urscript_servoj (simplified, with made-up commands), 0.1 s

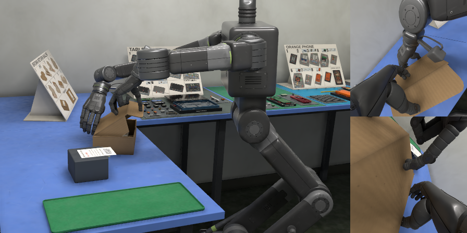R joints 68 20 -76 66 88 -53 -55, 574 -19 61, 20 -1 -98, 5 100 0, 60, tips 15 10 124, 21 84 125, 4 84 125, -12 85 122, -27 87 109. L joints 88 22 -95 110 55 -85 95, 439 7 149, -14 -5 -99, -99 -5 14, 77, tips 15 0 124, 24 -92 125, 6 -92 125, -10 -40 66, -21 -39 60. Torso joints 283. Base. Camera 290 1723 623, -2 -96 -28, -100 1 4
right: servoj([1.1942, 0.3509, -1.3186, 1.1533, 1.5444, -0.9171, -0.9646])
right: rq_move(96)
right: set_thumb([0.015, 0.010, 0.124])
right: set_index([0.021, 0.084, 0.125])
right: set_middle([0.004, 0.084, 0.125])
right: set_ring([-0.012, 0.085, 0.122])
right: set_little([-0.027, 0.087, 0.109])
left: servoj([1.5391, 0.3821, -1.6574, 1.9256, 0.9533, -1.4810, 1.6601])
left: rq_move(49)
left: set_thumb([0.015, 0.000, 0.124])
left: set_index([0.024, -0.092, 0.125])
left: set_middle([0.006, -0.092, 0.125])
left: set_ring([-0.010, -0.040, 0.066])
left: set_little([-0.021, -0.039, 0.060])
set_torso([0.283])
set_base([0.000, 0.000, 0.0000])

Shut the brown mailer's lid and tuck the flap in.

right: servoj([1.1943, 0.3515, -1.3187, 1.1548, 1.5442, -0.9168, -0.9639])
right: set_thumb([0.016, 0.009, 0.124])
right: set_ring([-0.012, 0.084, 0.122])
right: set_little([-0.027, 0.086, 0.109])
left: servoj([1.5203, 0.3729, -1.7247, 2.0092, 0.7431, -1.5197, 1.7778])
left: rq_move(60)
left: set_thumb([0.015, -0.003, 0.124])
left: set_index([0.024, -0.090, 0.125])
left: set_middle([0.006, -0.091, 0.125])
left: set_ring([-0.010, -0.040, 0.065])
left: set_little([-0.021, -0.039, 0.059])
set_base([0.000, 0.000, -0.0001])
